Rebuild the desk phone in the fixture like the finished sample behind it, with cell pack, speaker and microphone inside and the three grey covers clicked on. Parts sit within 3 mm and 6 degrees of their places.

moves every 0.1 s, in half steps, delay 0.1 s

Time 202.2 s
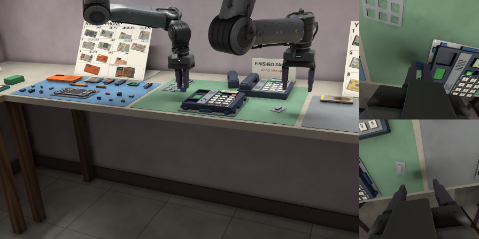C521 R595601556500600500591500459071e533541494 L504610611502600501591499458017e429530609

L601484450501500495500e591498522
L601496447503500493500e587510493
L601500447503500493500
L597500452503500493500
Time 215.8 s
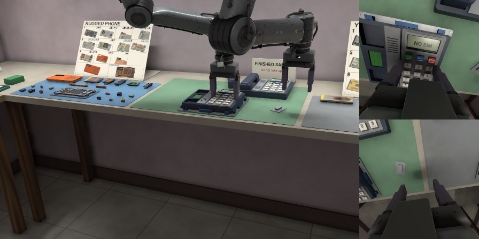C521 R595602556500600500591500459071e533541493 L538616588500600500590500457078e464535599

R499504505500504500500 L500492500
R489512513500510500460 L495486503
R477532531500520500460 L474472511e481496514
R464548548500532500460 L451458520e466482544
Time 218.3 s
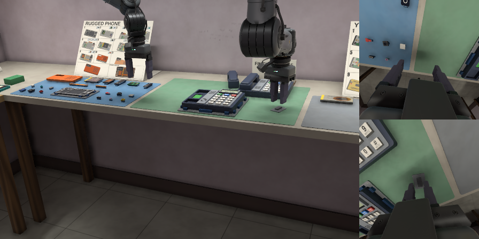C521 R584617571500600500571500429026e550544489 L456601619500600500591500458078e392493619

R501530497
R500528500500498500500
R500516500
hold
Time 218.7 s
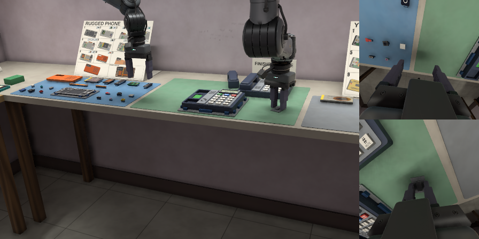C521 R584624570500600500571500430026e553544490 L456601619500600500591500458078e392493619

R500500500
R500500500500500500483
hold
hold
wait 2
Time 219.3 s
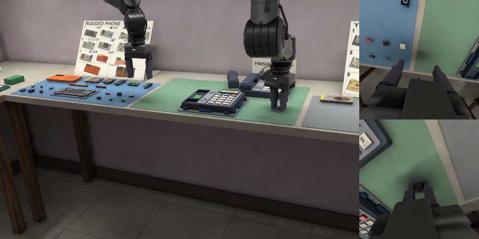C521 R584624570500600500571500430023e553544490 L456601619500600500591500458078e392493619

hold
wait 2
R500496500
R498488501
R490474504
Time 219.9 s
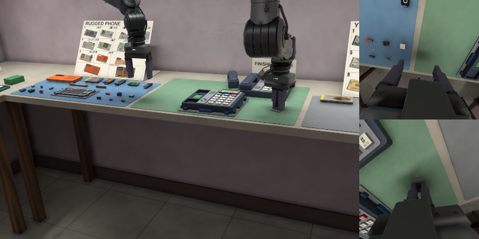C521 R584623570500600500571500430013e553544490 L456601619500600500591500458078e392493619

R479460508500498500500
R453454519500492500500
R424454530501488502500
R406468539501488502500
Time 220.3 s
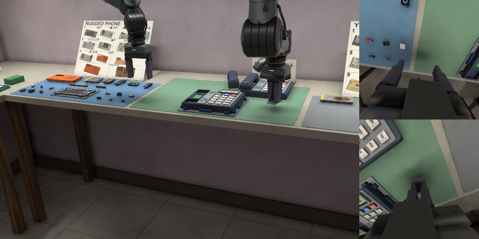C521 R576614574500600500574500433013e551543488 L456601619500600500591500458078e392493619

R397484542501486502500
R395492543501484502500
R393498544503484501500
R393500544503486501500
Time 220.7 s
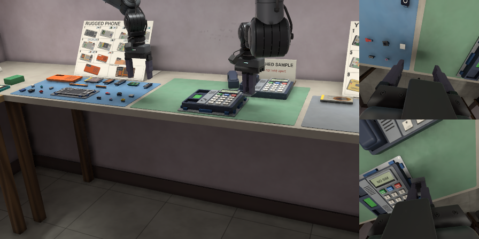C521 R556610582500600501580501440013e556544491 L456601619500600500591500458078e392493619

R393500544501486502500
R393500544501484502500
R395500543501484502500
R402504539501486502500
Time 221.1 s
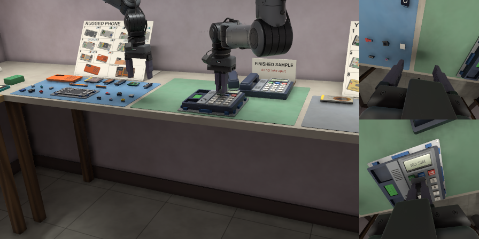C521 R532610591500600502587501450013e559546504 L456601619500600500591500458078e392493619

R413510534501488502500
R444514523501492502500
R472514512
R490512504
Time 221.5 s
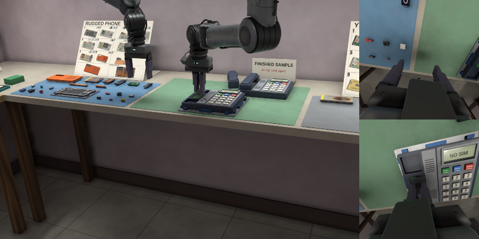C521 R514612599499600503591502458013e554546516 L456601620500600500591500458078e392493619

R497510499
R500506500
hold
hold
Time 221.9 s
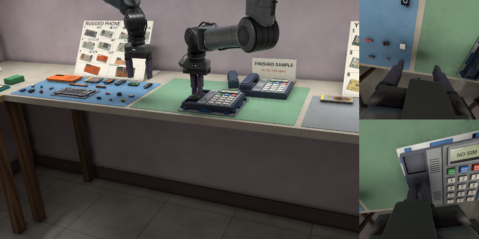C521 R512615599498600503591503458013e553546518 L456601619500600500591500458078e392493619

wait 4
R498504501
R498506501
R499504498
hold
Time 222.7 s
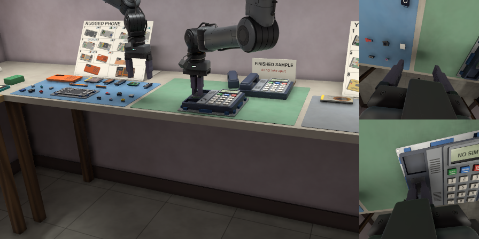C521 R512616599498600503591502458013e553546518 L456601619500600500591500458078e392493619

R499502498497498499500 L500500500
R500500500493498497500
R500500500
hold
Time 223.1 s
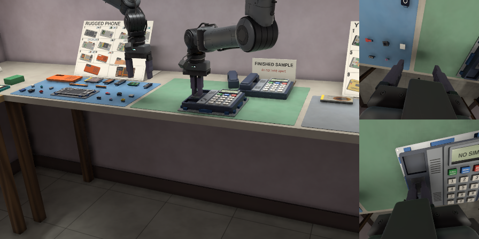C521 R512616599500600500591501459013e553546519 L456601619500600500591500458078e392493619

hold
hold
R500500500500500500510
R500500500500500500506
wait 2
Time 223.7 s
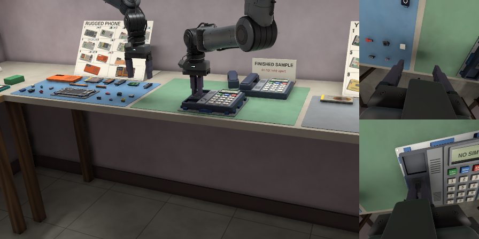C521 R512616599500600500591500459013e553546519 L456601619500600500591500458078e392493619

hold
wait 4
R500504500
R500510500
R500514500
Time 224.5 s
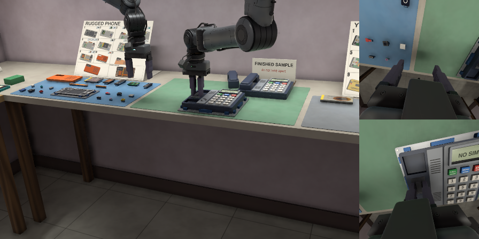C521 R512616599500600500591500459019e552546519 L456601619500600500591500458078e392493619

R500520500
R500524500
R500528500
hold
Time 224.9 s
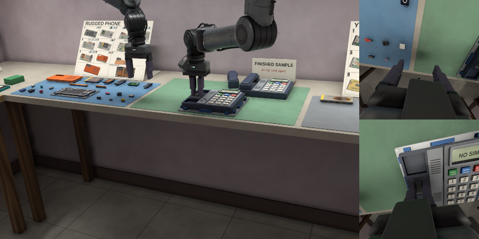C521 R512616599500600500591500459019e552545520 L457601619500600500591500458078e392493619

hold
R500512500 L498494501
R500498500 L498488501
R500494500 L499486498
R500492500 L501488497500498500500
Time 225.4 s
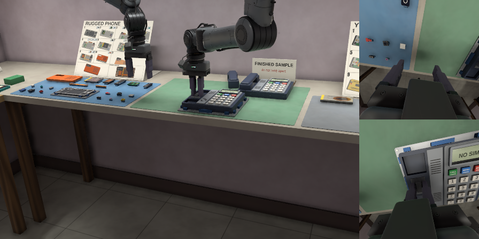C521 R512616599500600500591500459019e552546519 L456600619500600500591500458078e391493619

Re508498505
R500498500 L500498500
Re508498509
hold
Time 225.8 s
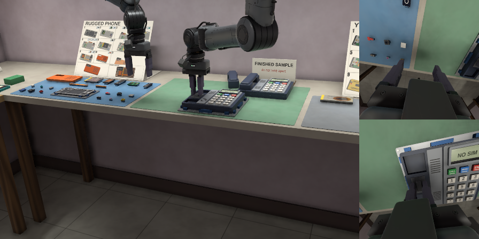C521 R512615599500600500591500459019e553546520 L456599619500600500591500459078e391492619

Re508498514
R502494503500500500529
R508484514
R520476530498496501500
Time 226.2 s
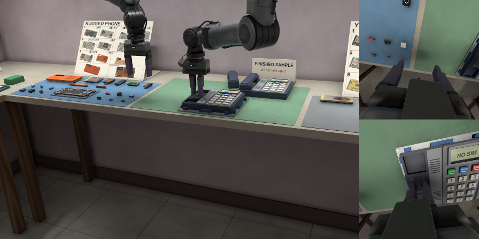C521 R513614599500600500591500459019e555545523 L456599619500600500591500459078e391492619

R541470559498490501500
R559466588500486500500
R572466602500484500500
R575468607500484500500
